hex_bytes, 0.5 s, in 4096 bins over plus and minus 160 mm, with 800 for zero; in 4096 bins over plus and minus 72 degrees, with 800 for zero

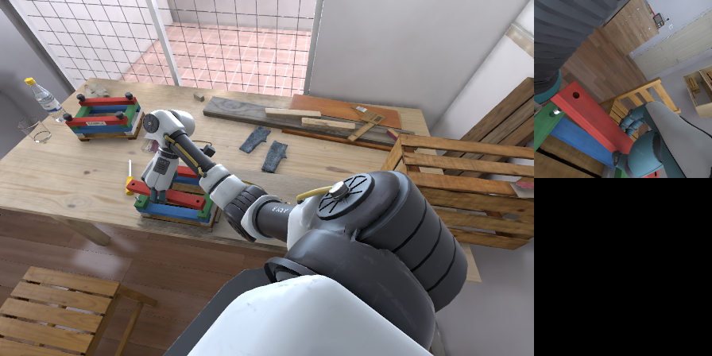R -307 605 383, -29 96 5, -27 -3 -96, 26, tips 14 28 124, 23 69 125, 5 69 125, -10 43 56, -22 42 50. Base. Head -51 54. Camera 793, 0 81 59, 100 0 0

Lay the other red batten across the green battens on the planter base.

8098278E58017FA78CE37800800800800800800800800800800800800800800800800800800800800
